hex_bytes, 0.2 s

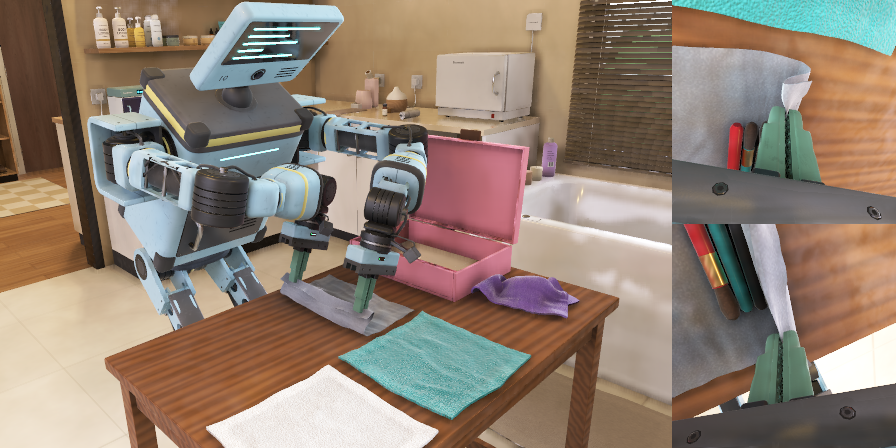R -106 517 1196, -26 94 -22, -70 -34 -62, 2. L 37 519 1042, -25 94 -21, -70 -33 -63, 2. Base. Camera 1287, -1 31 95, 100 3 0

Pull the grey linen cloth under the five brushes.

8057DB7F37E57FD7FFFB18027E77F77E2817809FBA800800800
